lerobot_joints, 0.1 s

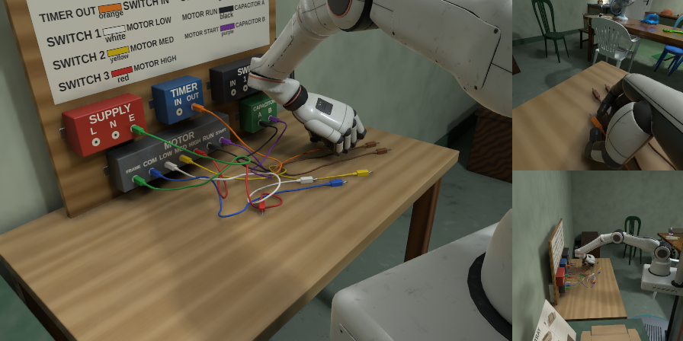R joints 5 72 53 -72 87 140, 758 -257 9, 31 -36 -88, -75 -67 1, 13, tips 24 42 155, 24 91 157, 9 62 106, -14 57 94, -30 55 84. Torso joints 576. Base. Camera -73 384 497, 79 -38 -48, -45 -89 -4
{"j1.pos": 5.1, "j2.pos": 72.4, "j3.pos": 53.0, "j4.pos": -72.4, "j5.pos": 86.6, "j6.pos": 139.5, "grip.pos": 10, "thumb_x.pos": 24.2, "thumb_y.pos": 41.7, "thumb_z.pos": 154.5, "index_x.pos": 24.4, "index_y.pos": 91.4, "index_z.pos": 156.9, "middle_x.pos": 8.9, "middle_y.pos": 61.7, "middle_z.pos": 105.5, "ring_x.pos": -14.4, "ring_y.pos": 57.5, "ring_z.pos": 93.6, "little_x.pos": -30.4, "little_y.pos": 55.4, "little_z.pos": 84.1, "t1.pos": 576.2, "forward.pos": 0.0, "left.pos": 0.0, "turn_left.pos": 0.0}

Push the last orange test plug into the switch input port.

{"j1.pos": 5.2, "j2.pos": 73.8, "j3.pos": 51.9, "j4.pos": -72.5, "j5.pos": 86.0, "j6.pos": 140.2, "grip.pos": 10, "thumb_x.pos": 24.3, "thumb_y.pos": 41.2, "thumb_z.pos": 155.2, "index_x.pos": 23.9, "index_y.pos": 91.4, "index_z.pos": 156.7, "middle_x.pos": 8.7, "middle_y.pos": 62.0, "middle_z.pos": 105.1, "ring_x.pos": -14.4, "ring_y.pos": 57.2, "ring_z.pos": 93.6, "little_x.pos": -30.2, "little_y.pos": 55.8, "little_z.pos": 83.9, "t1.pos": 576.2, "forward.pos": 0.0, "left.pos": 0.0, "turn_left.pos": 0.0}
